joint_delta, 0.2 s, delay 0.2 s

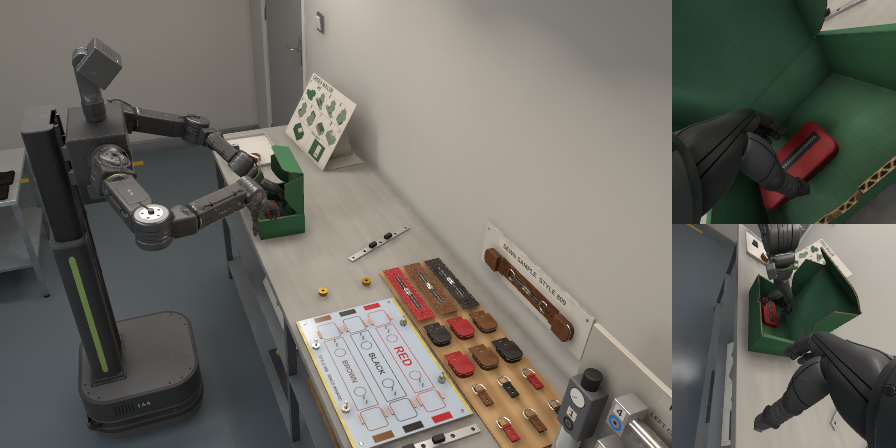R joints 69 78 -72 107 102 -55 -30, 479 -305 949, 0 0 -100, 60 80 0, 81, tips 13 -10 103, 18 89 104, 4 90 105, -11 90 102, -24 88 86. L joints 71 10 -88 83 36 -72 73, 571 -58 850, 0 0 -100, -99 13 0, 68, tips 13 1 105, 17 -79 105, 4 -80 105, -11 -80 102, -23 -80 90. Torso joints 701. Base. Camera 188 -1796 1947, 28 78 -55, 94 -33 1

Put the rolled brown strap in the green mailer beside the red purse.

R501500500500500499501500t500500500i500500500m499501500r500500500l500499500 L581603483688532521473505t500502500i500497500m500498500r501497500l499497499 B500500500
